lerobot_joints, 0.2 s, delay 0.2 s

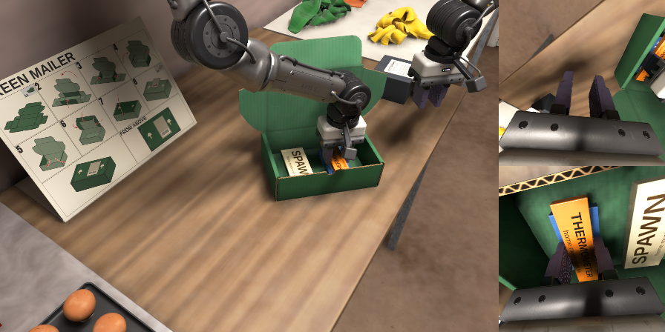R joints 19 -5 -100 60 22 -63 -78, 160 108 836, 0 0 -100, -19 -98 0, 33. L joints 47 56 -123 116 23 -51 -97, 193 296 965, 0 0 -100, -18 -98 0, 26. Torso joints 675. Base. Camera 757 -327 1476, -68 25 -69, 36 93 -1
{"right_j1.pos": 18.6, "right_j2.pos": -5.1, "right_j3.pos": -100.2, "right_j4.pos": 60.1, "right_j5.pos": 21.8, "right_j6.pos": -63.4, "right_j7.pos": -78.5, "right_grip.pos": 35, "left_j1.pos": 47.3, "left_j2.pos": 56.4, "left_j3.pos": -123.4, "left_j4.pos": 115.7, "left_j5.pos": 22.7, "left_j6.pos": -50.9, "left_j7.pos": -96.7, "left_grip.pos": 28, "t1.pos": 675.1, "forward.pos": 0.0, "left.pos": 0.0, "turn_left.pos": 0.0}

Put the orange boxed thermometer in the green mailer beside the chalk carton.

{"right_j1.pos": 18.5, "right_j2.pos": -5.6, "right_j3.pos": -100.2, "right_j4.pos": 58.8, "right_j5.pos": 22.1, "right_j6.pos": -62.9, "right_j7.pos": -78.9, "right_grip.pos": 51, "left_j1.pos": 47.3, "left_j2.pos": 56.5, "left_j3.pos": -123.4, "left_j4.pos": 115.7, "left_j5.pos": 22.7, "left_j6.pos": -50.8, "left_j7.pos": -96.7, "left_grip.pos": 28, "t1.pos": 675.1, "forward.pos": 0.0, "left.pos": 0.0, "turn_left.pos": 0.0}
